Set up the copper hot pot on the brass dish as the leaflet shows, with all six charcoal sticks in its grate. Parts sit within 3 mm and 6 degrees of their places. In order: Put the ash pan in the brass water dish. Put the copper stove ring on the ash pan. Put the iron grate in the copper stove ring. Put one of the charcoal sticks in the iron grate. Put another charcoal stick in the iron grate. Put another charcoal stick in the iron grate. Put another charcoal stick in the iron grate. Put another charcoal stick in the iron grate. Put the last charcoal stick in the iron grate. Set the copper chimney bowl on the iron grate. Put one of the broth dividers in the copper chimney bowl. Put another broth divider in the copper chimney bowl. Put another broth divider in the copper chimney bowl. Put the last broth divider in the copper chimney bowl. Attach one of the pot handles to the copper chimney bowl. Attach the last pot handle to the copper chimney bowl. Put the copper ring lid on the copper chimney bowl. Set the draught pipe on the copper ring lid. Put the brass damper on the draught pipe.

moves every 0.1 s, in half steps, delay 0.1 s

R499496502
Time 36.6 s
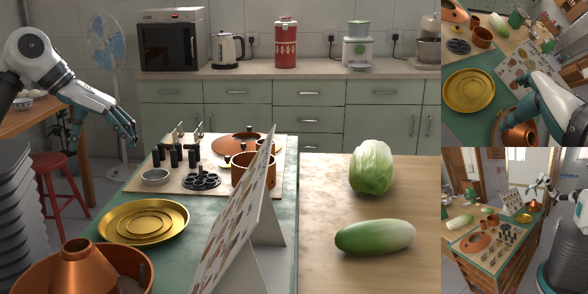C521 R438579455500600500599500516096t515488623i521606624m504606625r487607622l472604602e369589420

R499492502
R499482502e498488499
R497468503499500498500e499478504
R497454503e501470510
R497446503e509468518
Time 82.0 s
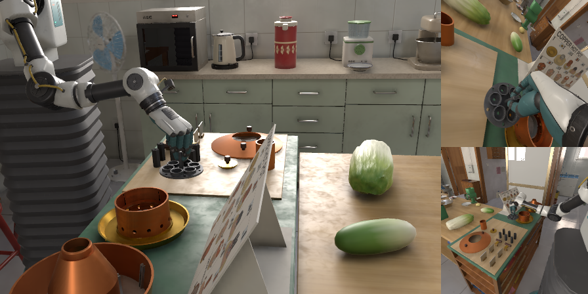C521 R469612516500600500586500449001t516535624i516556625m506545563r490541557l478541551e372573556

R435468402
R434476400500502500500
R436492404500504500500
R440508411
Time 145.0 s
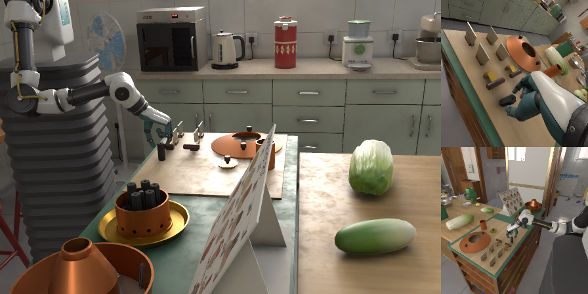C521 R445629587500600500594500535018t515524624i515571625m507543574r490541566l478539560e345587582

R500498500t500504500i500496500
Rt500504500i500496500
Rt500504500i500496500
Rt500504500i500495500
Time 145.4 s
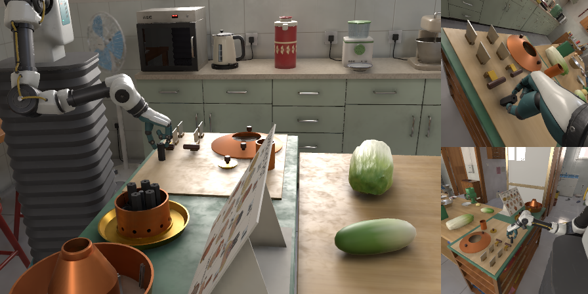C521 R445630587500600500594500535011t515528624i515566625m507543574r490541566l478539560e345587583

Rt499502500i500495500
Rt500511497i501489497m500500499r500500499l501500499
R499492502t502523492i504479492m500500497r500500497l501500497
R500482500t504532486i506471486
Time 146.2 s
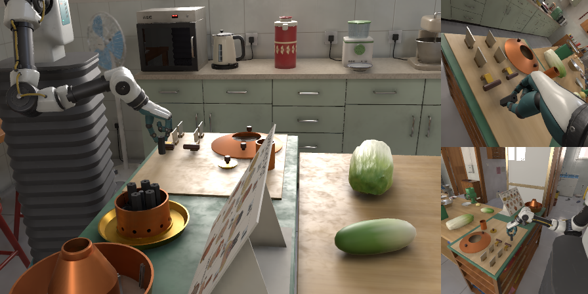C521 R447622585500600500593500538006t515532624i515562625m507544570r490540561l479539555e346585579

R544390457500488500500m500500497r500501497l500500498
R545392454500488500500
R539408462500490500500m500500497r500501498l500501498
R530428473500492500500
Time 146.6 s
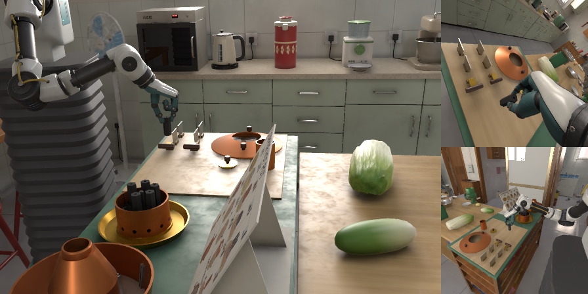C521 R455602577500600500589500545006t515532624i516562625m507544566r490541558l479540553e356575566

R515458487
Rm500501498r500501499l500501499
hold
hold
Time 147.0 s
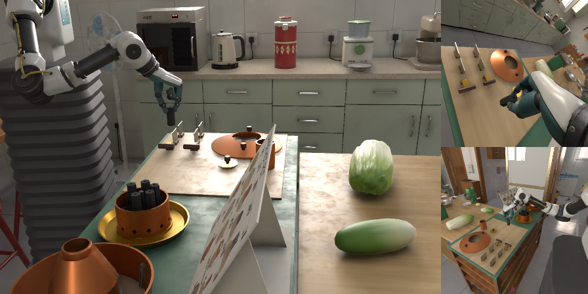C521 R458595574500600500588500547006t515532624i516562625m507544564r490542557l478541552e361570562

Rr499501499l500501499
B500497499
B500490496
B500482493
B501474491
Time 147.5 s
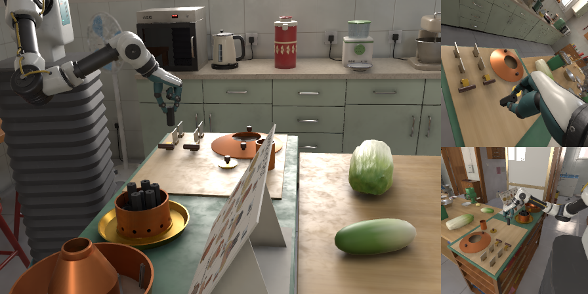C521 R457595573500600499588500547006t515532624i516562625m507545563r490543556l478542551e361570560

B501468489
B501462487
B500458485
B500454483
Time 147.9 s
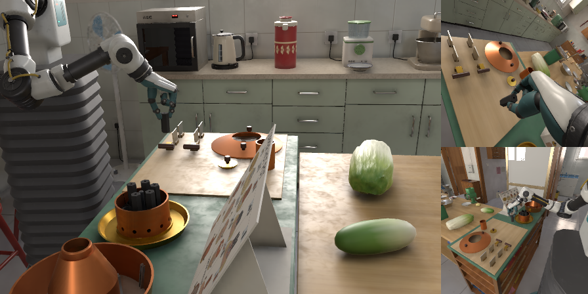C521 R455596556500600500590500544006t515532624i516562625m507545563r489543556l478542551e358570547

R499494504500500500500 B500451482
R499496502 B500449482
B500448481
B500448481
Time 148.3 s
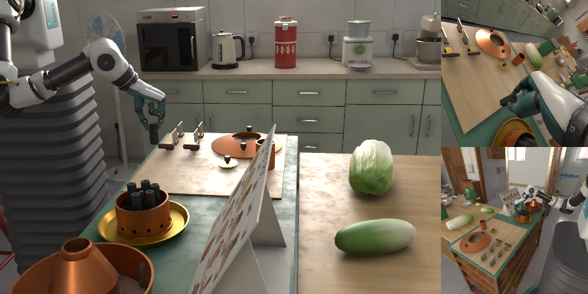C521 R450596531500600500592500540006t515532624i516562625m507545563r489543556l478542551e353570526

B501451482
B501454484
B501457485
B500462486
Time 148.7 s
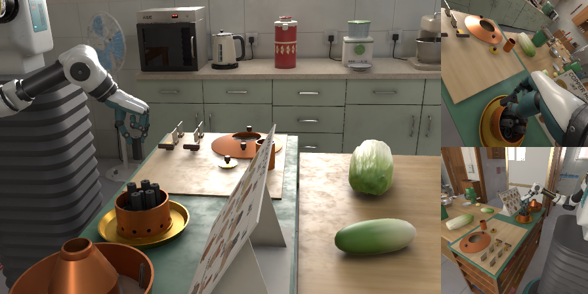C521 R443596505500600500594500535006t515532624i516562625m507545563r489543556l478542551e346571506

B500468488
Rt505531486 B500475490
B500482493
B500489496
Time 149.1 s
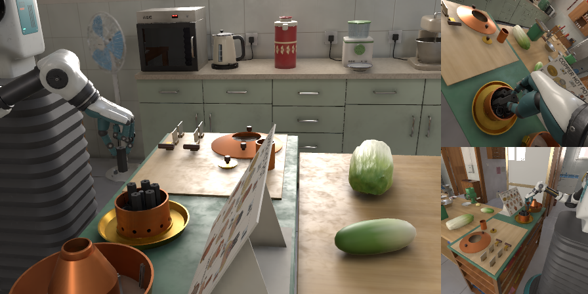C521 R437596487500600500595500531006t515532624i516562625m507545563r489543556l478542551e341571492

hold
hold
hold
hold
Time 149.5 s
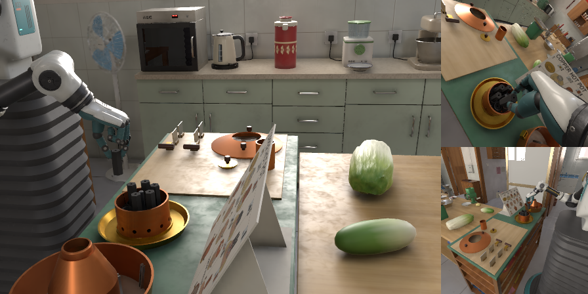C521 R436596484500600500595500531006t516532624i516562625m507545563r489543556l478542551e340571489

hold
R507512488499496498500
R515524479499494496500
R519538478501492496500
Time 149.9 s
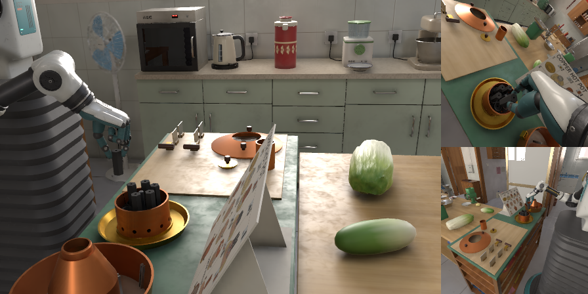C521 R437596484500600500595500531006t516532624i516562625m507545563r489543556l478542551e340570489

R514546484499492498500
R509550493499496498500
R504550499
R499546502
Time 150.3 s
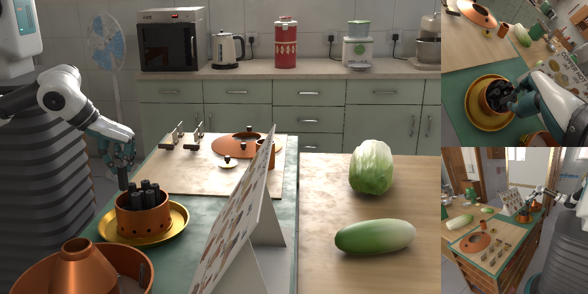C521 R440605480502600500593499536006t516532624i516562625m507545563r489543556l478542551e343573492

R498538501
R499522502
hold
hold
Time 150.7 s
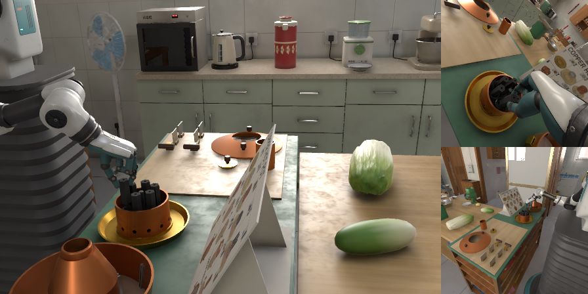C521 R440613480502600500593498536006t516532624i516562625m507545563r489543556l478542551e343575495

hold
R499496502
hold
hold
R499494502
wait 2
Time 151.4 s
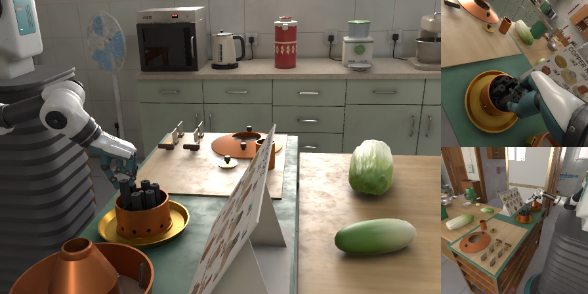C521 R440613480502600500593498536006t516532624i516562625m507545563r489543556l478542551e342575495

hold
R501506502
R503516503
R503526503502500499500
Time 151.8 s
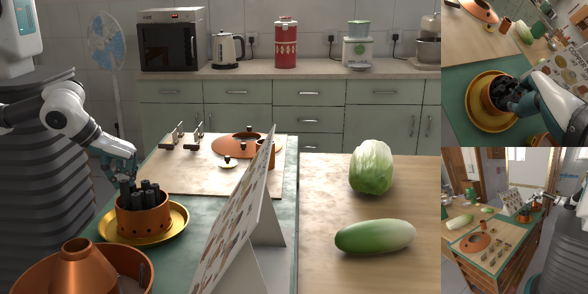C521 R440614480502600500593498536006t516532624i516562625m507545563r489543556l478542551e342575495

R501526504
R499522502
R499516502
hold
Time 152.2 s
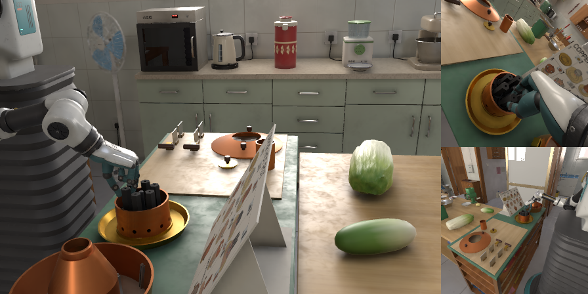C521 R440619480502600501593498536006t516532624i516562625m507545563r489543556l478542551e343577497

hold
hold
Rt502516495i502483494
Rt501500500i500499500
Rt500498500i500502500
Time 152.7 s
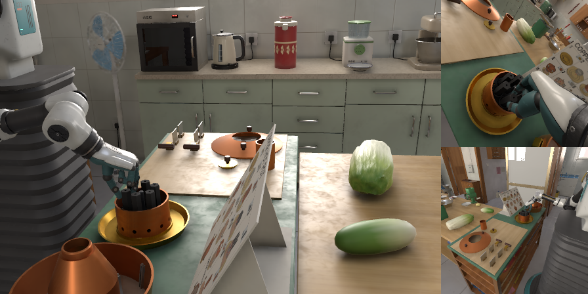C521 R440620480502600501593498536006t516532624i516563625m507545563r489543556l478542551e343577498

Rt500496500i501504500
Ri501504500
Rt500497500i500503500
Ri499500500m500499504r500499502l500499501
